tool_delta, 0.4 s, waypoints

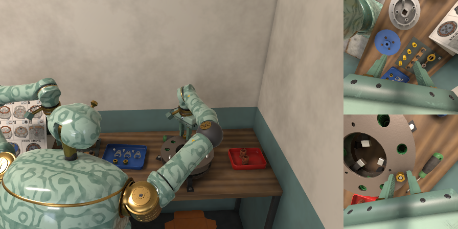R 75 880 1173, 0 100 0, -69 0 72, 30. L -435 786 1026, 0 100 0, -41 0 91, 66. Base. Camera 991, 1 55 84, 100 -2 0

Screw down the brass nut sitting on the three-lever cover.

R501500501500500526470 L500499500500501499500 B500501500
